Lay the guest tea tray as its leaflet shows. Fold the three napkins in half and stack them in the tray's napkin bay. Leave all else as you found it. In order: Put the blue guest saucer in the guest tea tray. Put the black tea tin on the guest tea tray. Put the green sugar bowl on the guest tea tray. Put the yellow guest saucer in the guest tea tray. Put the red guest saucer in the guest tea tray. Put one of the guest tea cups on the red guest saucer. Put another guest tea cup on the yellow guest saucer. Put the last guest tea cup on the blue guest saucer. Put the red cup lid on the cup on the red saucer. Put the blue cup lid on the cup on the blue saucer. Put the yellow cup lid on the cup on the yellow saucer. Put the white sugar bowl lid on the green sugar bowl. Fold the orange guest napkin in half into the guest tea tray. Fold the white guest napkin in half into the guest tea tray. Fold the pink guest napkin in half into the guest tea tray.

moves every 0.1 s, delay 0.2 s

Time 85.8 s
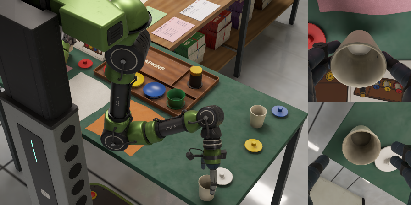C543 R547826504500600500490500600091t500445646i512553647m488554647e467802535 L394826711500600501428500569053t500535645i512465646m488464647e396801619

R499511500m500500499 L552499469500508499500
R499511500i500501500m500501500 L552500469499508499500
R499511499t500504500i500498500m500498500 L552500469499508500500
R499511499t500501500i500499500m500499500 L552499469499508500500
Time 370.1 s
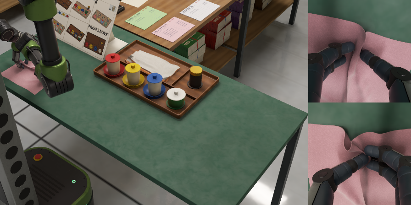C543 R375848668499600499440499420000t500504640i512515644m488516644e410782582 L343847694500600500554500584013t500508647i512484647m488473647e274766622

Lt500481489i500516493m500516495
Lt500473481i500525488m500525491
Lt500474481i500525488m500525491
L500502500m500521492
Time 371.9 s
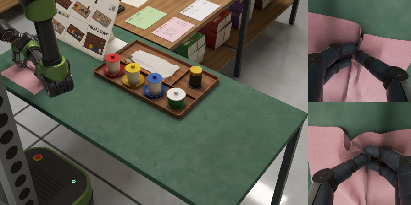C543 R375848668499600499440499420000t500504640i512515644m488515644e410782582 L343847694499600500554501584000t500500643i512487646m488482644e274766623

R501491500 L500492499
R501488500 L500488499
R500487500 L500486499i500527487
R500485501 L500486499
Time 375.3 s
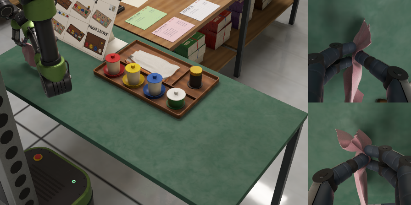C543 R381816669499600500440499420000t500504640i512515644m488515644e408782581 L350815694500600500554500584000t500500643i512486646m488484644e270767630

R505492500 L505492500
L503496500
hold
hold
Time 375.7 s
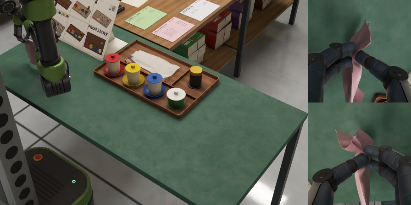C543 R384811670499600500440499420000t500504640i512515644m488515644e408782581 L353811694500600500554500584000t500500643i512486646m488484644e271769634

R500500499
hold
hold
hold
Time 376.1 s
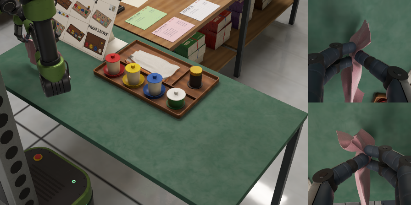C543 R385811670499600500440499420000t500504640i512515644m488515644e408782581 L353811694500600500554501584000t500500643i512486646m488484644e272769634

hold
hold
hold
hold
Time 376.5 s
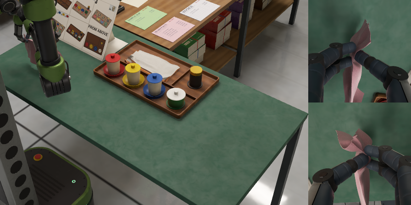C543 R385811670499600500440499420000t500504640i512515644m488515644e408782581 L353811694500600500554501584000t500500643i512486646m488484644e272769634

B500499500
B500493500
B499481500
B499467500
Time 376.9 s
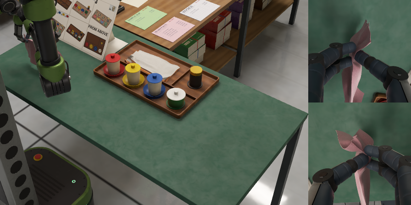C543 R385811669499600500440499420000t500504640i512515644m488515644e408782581 L353811694500600500554501584000t500500643i512486646m488484644e272769634

B499454500
B499444499
B498438499
B498435500
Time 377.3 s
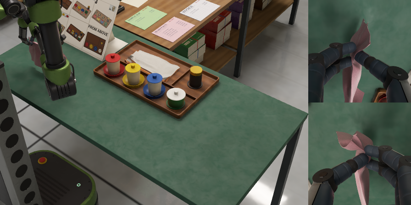C543 R393811663500600499440499420000t500504640i512515644m488515644e417782573 L361811687500600499554501584000t500500643i512486646m488484644e281769627

B498435500
B499438500
B499445499
B499454500
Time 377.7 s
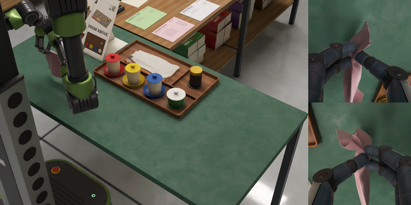C543 R415811645499600500440499420000t500504640i512515644m488515644e438782557 L383811669500600500554501584000t500500643i512486646m488484644e302769610

B499466500
B499480500
hold
hold
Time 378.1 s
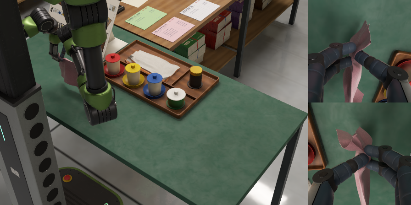C543 R431811633499600500440499420000t500504640i512515644m488515644e453782545 L399811657499600500554501584000t500500643i512486646m488484644e317769598

hold
hold
hold
hold
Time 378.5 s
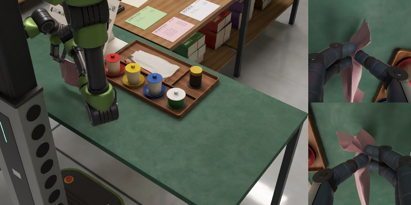C543 R431811632500600500440499420000t500504640i512515644m488515644e454782544 L399811656500600499554501584000t500500643i512486646m488484644e318769597

hold
hold
hold
hold
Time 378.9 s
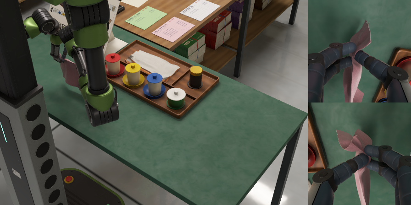C543 R432811632499600500440499420000t500504640i512515644m488515644e454782544 L400811656500600500554501584000t500500643i512486646m488484644e318769597

hold
hold
hold
hold
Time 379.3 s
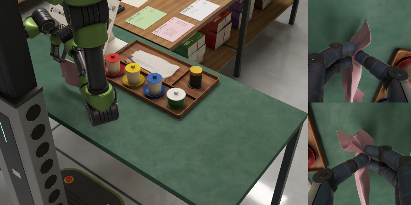C543 R431811632499600500440499420000t500504640i512515644m488515644e455782544 L400811656500600500554501584000t500500643i512486646m488484644e318769597

hold
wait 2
R504496500 L504496500
R509492501 L509492501
R515487503 L515487503
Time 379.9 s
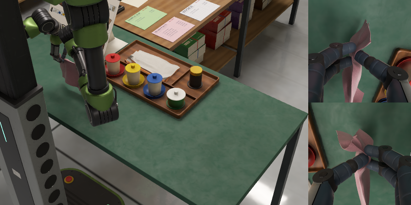C543 R431811632499600500440499420000t500504640i512515644m488515644e454782544 L400811656500600500554501584000t500500643i512486646m488484644e318769597

R520483504 L520483504
R524480505 L524479505
R526478505500501500500 L526477505
R527477505 L527476505
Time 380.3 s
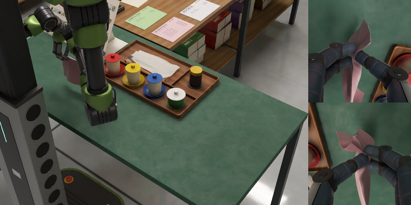C543 R435807633499600500440499420000t500504640i512515644m488515644e454783544 L404807657500600500554500584000t500500643i512486646m488484644e322772601

R527476505 L527476505
R527476505 L527476505
R527476505500501499500 L527476505
R527476506 L528476505
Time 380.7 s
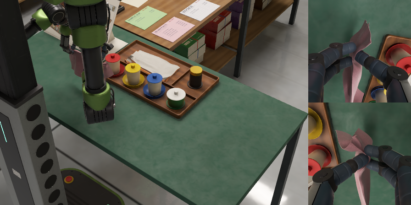C543 R444800635499600500440499420000t500504640i512515644m488515644e451783546 L412800659500600500554500584000t500500643i512486646m488484644e332778609

R528476506 L528476506
R528477507 L528478507
R529480509 L528480509
R529483512 L529483511
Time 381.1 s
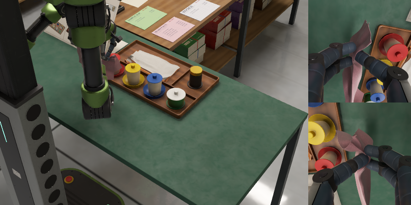C543 R453792637499600500439499421000t500504640i512515644m488515644e449783551 L421792661500600500554500584000t500500643i512486646m488484644e346782616

R530486514 L530486514
R530490517 L530490517
R529494519 L529494519
R529497520 L528497520
